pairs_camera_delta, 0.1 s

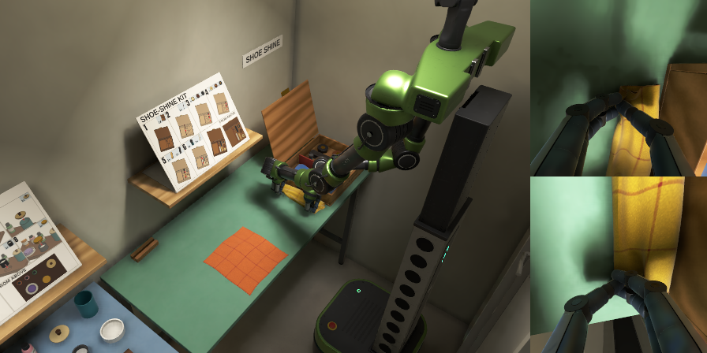R 212 149 1937, 8 68 73, 61 -61 51, 0, tips 0 0 143, 12 -1 146, -12 -1 146. L 69 66 2028, 0 66 75, 62 -59 52, 0, tips 0 5 146, 12 -4 147, -12 -7 148. Base. Camera 2240, 0 -75 -66

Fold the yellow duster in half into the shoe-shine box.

R: position x=-8 y=+8 z=-10 thumb thumb_x=+0 thumb_y=+21 thumb_z=-13 index index_x=+0 index_y=-19 index_z=-12 middle middle_x=+0 middle_y=-19 middle_z=-11 | L: position x=-8 y=+9 z=-10 thumb thumb_x=+0 thumb_y=-29 thumb_z=-19 index index_x=+0 index_y=+21 index_z=-12 middle middle_x=+0 middle_y=+23 middle_z=-13
